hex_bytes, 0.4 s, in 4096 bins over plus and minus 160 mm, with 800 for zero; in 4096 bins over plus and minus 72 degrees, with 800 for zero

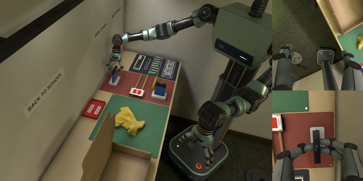R -104 982 1277, -8 97 -23, -96 -1 27, 9, tips 0 -15 128, 12 11 129, -12 11 129. L 287 772 486, 0 100 0, -62 0 79, 126, tips 0 75 145, 12 -74 147, -12 -74 147. Base. Camera 1090, 4 67 74, 100 -6 0

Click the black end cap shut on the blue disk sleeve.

7DE7E6874800800800FFF800800800800800800800800800800800800800800800000800800800800800800800800800800800800
